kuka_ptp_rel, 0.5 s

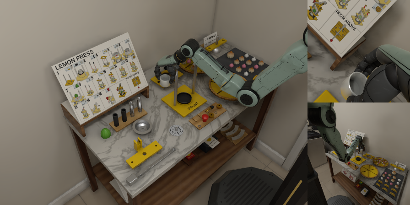R joints -14 19 98 -1 -81 2, 667 168 129, -1 0 -100, 98 22 -1, 50, tips 20 22 149, 31 91 150, 8 90 150, -13 52 67. Torso joints 677. Base. Camera -173 969 1116, 54 -46 -71, -66 -75 -1

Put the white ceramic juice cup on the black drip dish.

PTP_REL {A1 2.47, A2 -14.40, A3 13.06, A4 1.56, A5 2.21, A6 -2.02}
GRIP(35.2)
